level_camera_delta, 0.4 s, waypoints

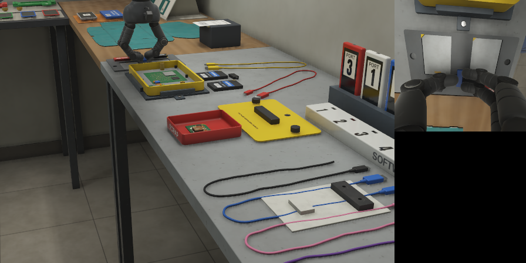R -169 416 1630, -1 100 -1, -95 -1 -33, 5, tips 0 -15 159, 15 12 160, -15 12 160. Base. Camera 1278, 0 37 93, 100 1 0

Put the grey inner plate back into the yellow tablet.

R500463500500487500495t500512493i500490495m500491495 B500500500
